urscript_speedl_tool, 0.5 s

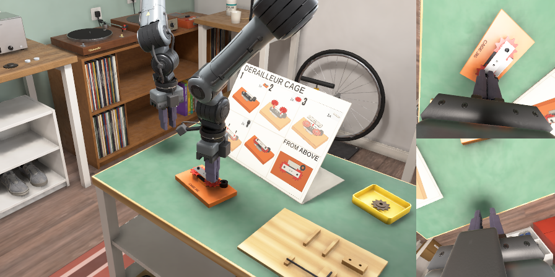R -126 594 1162, 0 100 0, -81 0 -59, 20. L 15 637 932, 0 100 0, 47 0 88, 6. Base. Camera 1539, 0 49 87, 100 0 0

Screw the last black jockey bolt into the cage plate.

speedl(in_tool([0.000, 0.000, 0.000, 0.00, 0.00, 0.00]), a=5) # right
rq_move(200) # right
speedl(in_tool([0.000, 0.000, 0.000, 0.00, -0.01, 0.00]), a=5) # left
rq_move(211) # left
set_base([0.000, 0.000, 0.000])
